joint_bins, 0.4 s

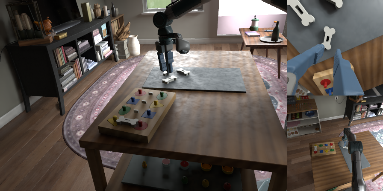R joints 13 56 62 4 69 -67, 699 -133 86, -10 9 -99, -78 60 14, 32. Torso joints 153. Base. Camera 483 920 529, 29 -83 -47, -96 -28 -8

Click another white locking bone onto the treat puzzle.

134 132 129 126 123 120 92 128 128 128 128
